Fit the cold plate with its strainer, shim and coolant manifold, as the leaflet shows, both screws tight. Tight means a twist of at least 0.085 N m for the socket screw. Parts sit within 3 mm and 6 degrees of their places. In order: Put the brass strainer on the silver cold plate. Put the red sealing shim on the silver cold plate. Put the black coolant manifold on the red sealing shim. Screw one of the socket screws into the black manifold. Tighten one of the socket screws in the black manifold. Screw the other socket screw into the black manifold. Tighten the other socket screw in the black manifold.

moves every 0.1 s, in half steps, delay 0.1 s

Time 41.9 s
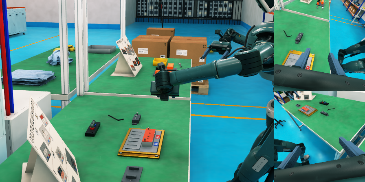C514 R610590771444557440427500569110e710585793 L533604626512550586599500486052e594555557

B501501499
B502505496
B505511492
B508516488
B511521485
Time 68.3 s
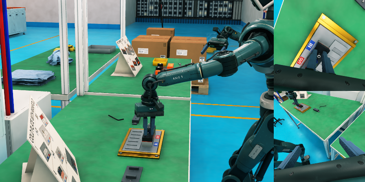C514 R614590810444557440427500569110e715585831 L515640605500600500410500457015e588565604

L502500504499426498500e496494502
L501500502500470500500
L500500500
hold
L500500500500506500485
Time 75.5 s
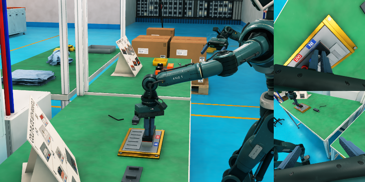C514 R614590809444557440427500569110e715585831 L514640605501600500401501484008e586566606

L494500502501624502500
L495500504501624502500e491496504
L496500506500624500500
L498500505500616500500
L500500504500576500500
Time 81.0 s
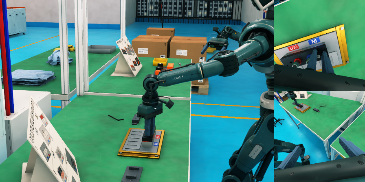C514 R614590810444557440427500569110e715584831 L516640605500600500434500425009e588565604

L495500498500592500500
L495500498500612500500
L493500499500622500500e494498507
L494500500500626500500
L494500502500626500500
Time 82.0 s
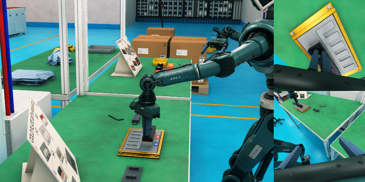C514 R614590810444557440427500569110e715585831 L512640606500600500457500590008e585567607

hold
hold
L504500498500470500510e495492498
L503500497499436498506
L505500496500406500500
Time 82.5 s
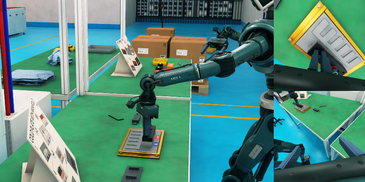C514 R614590810444557440427500569110e715585831 L513640606500600500449500586014e585566607

L505500496500388500500
L507500495500378500500
L506500498500376500500
L506500500500376500500
L507498501502374499500
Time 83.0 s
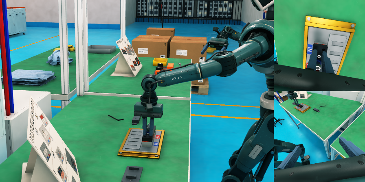C514 R614590810444557440427500569110e715585832 L514640605500600499400500501014e587566605

L507500501502374499500
L506500504500384500500e498492496
L502500504500426500500
L501500502500472500500
hold
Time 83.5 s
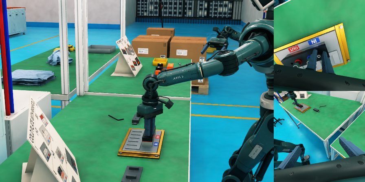C514 R614590810444557440427500569110e715585831 L515640605500600500436500423014e587565604

L500500500
L500500500500506500486
L497500499500530500500
L497500497500560500500
L495500498500592500500
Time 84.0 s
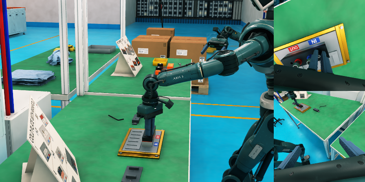C514 R614590810444557440427500569110e715585831 L515640605500600500426500432009e587565605

L495500498500612500500
L493500499500622500500
L494500500500624500500
L494500502500626500500
L494500502500624500500e492498506
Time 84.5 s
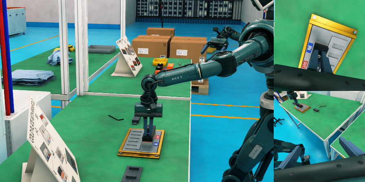C514 R614590810444557440427500569110e715585831 L514640605501600500404501528008e586566606

L495500504500624500500
L496500506501616502500
L499500503500576500500
L501500502500530500500
hold
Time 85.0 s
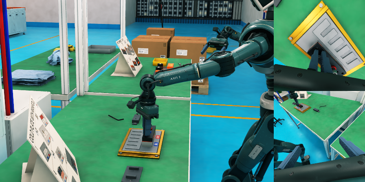C514 R614590810444557440427500569110e715585832 L513640606501600500461501592008e585566607

hold
L501500497500470500510
L503500497500436500506
L505500496500406500500
L505500496500386500500
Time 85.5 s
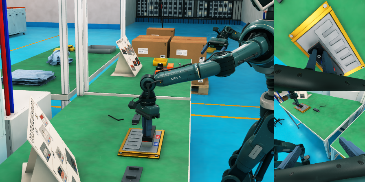C514 R614590810444557440427500569110e715585832 L513640605500600500436501577014e585566607

L505500496500378500500
L506500498502376499500e505492496
L506500500502376499500
L507498501500376500500
L508500503499376498500
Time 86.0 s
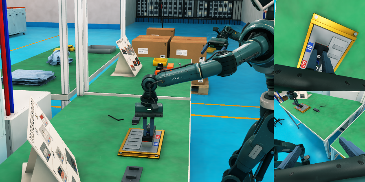C514 R614590810444557440427500569110e715585831 L514640605500600500402500479014e587565605

L506500504500384500500
L503500503500426500500
L503500501500470500500
L500500500
hold
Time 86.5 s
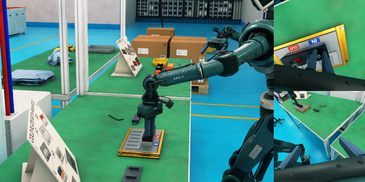C514 R614590810444557440427500569110e715585831 L516640605500600500437500423014e588565604

L500500500500506500485
L499500498500530500500
L497500497500560500500
L495500498500592500500
L495500498500612500500e492498506
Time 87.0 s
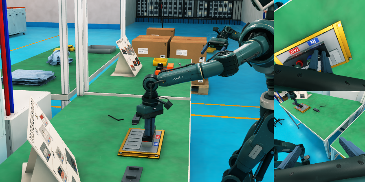C514 R614590810444557440427500569110e715585831 L515640605500600500417500444009e587566605

L493500499500622500500
L494500500500624500500
L494500500500624500500
L494502502500626500500
L495502504500626500500
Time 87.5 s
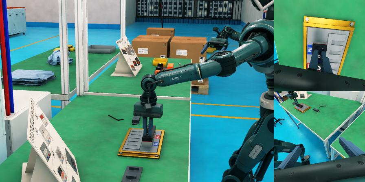C514 R614590810444557440427500569110e715585831 L513640605501600500413501549009e585567607

L496500506501616502500
L499500503501574502500e497494499
hold
L502500499500504500500
hold
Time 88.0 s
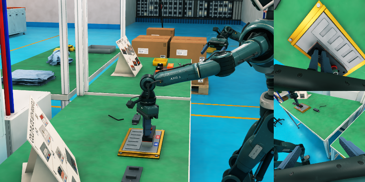C514 R614590810444557440427500569110e715585831 L513640606500600500461500592009e585566607

L502500499500496500510
L501500497499470498506
L501500497500438500500
L503500497500408500500
L507500495500388500500
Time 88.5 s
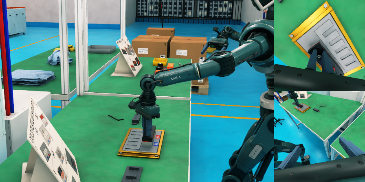C514 R614590810444557440427500569110e715585831 L513640605500600500436500577015e585566607

L506500498500378500500
L506500498500376500500
L506500500502376499500
L507500501502376499500e504492494
L506500504500376500500
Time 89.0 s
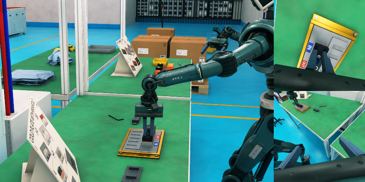C514 R614590810444557440427500569110e715585831 L515640605500600500402500479015e587566605

L505500502499384498500
L503500503499426498500
L501500502500470500500
L501500502
hold
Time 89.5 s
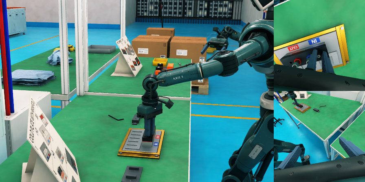C514 R614590810444557440427500569110e715585832 L516640606500600500437500422015e588565604

L499500498500506500485
L497500499500532500500
L497500499500562500500
L495500498500592500500
L495500498500612500500
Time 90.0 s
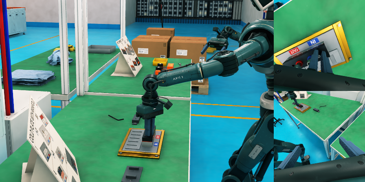C514 R614590810444557440427500569110e715585832 L515640605500600500417500445009e587566605

L493500499500622500500
L494500500500624500500e494498507
L494500502500624500500
L495500504500624500500
L495500504500624500500
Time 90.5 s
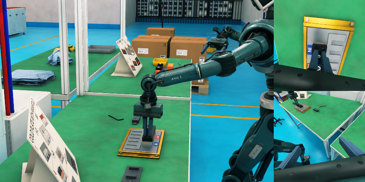C514 R614590809444557440427500569110e715584831 L513640605501600499412501548009e585566607

L496500506500616500500
L500500504500574500500
L501500502500530500500
hold
hold
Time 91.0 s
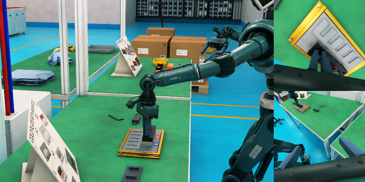C514 R614590809444557440427500569110e715584831 L512640606500600499462501592009e585567607

L502500499502470499510
L503500497502436499506
L504500494500404500500e500492496
L506500493500386500500
L506498498500378500500
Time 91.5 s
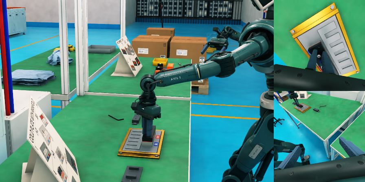C514 R614590810444557440427500569110e715585832 L513641605500600500422500562015e586566606

L506500500500376500500
L506500500499376498500
L508500499499376498500
L507500501500376500500
L506500504500384500500
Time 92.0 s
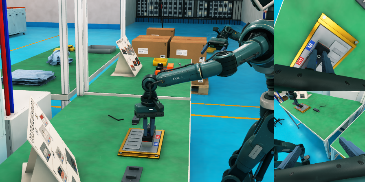C514 R614590810444557440427500569110e715585832 L515640605501600499409500458015e587566605

L503500503500426500500
L501500502500472500500e500492500
hold
hold
hold
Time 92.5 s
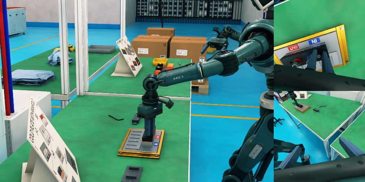C514 R614590810444557440427500569110e715584831 L516640605500600499437500423015e587565605

L497500499500530500485
L497500497500564500500
L495500498500594500500
L495500498500612500500
L493500499500622500500
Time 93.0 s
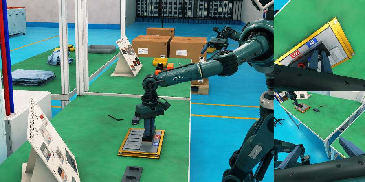C514 R614590810444557440427500569110e715584831 L515640605500600500407500463009e587566605

L494500500500624500500
L494500500500624500500
L494500502500624500500e493498505
L495500504500624500500
L496500506501614502500
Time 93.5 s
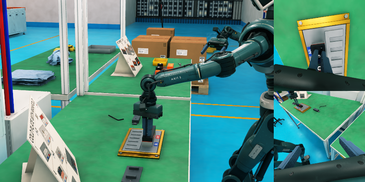C514 R614590810444557440427500569110e715585832 L513640605501600500426501567009e585566607

L499500503501574502500
L500500500500530500500
hold
hold
L501500497500470500510
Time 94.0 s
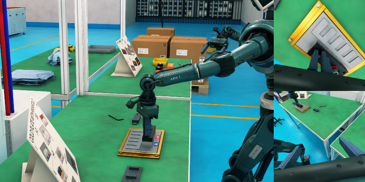C514 R614590810444557440427500569110e715585832 L513640606500600500462500592009e585567607

L503500497500436500506
L505500496500406500500
L505500496500388500500
L506500498500378500500e500492496
L506500500500376500500
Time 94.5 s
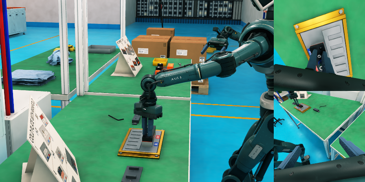C514 R614590810444557440427500569110e715585832 L514640605500600500410500544015e586566606

L506498500500376500500
L506500500502376499500
L507500501502374499500
L506500504499384498500
L503500503499426498500
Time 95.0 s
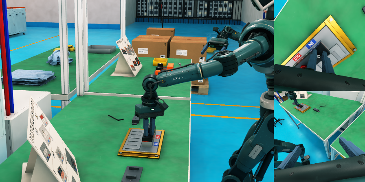C514 R614590809444557440427500569110e715585831 L515640605500600500421500439015e587565605

L501500502500470500500
hold
L500500500
L500502500500506500485
L500502500500532500500
